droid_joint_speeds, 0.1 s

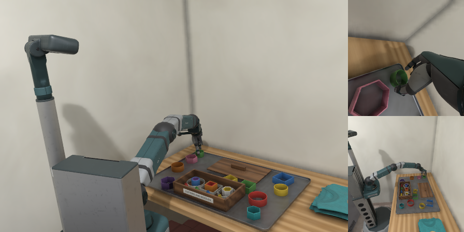R joints -2 65 41 36 -11, 848 34 44, 2 -12 -99, 98 19 0, 37, tips 15 11 124, 15 83 126, 6 44 74. Torso joints 542. Camera -779 -575 780, 87 40 -29, 39 -92 -8

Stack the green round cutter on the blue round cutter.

[0.00, 0.03, 0.05, -0.08, 0.00, 0.61, 0.000, 0.000, 0.000, 0.000, 0.000, 0.000, 0.000, 0.000, 0.000, 0.000]
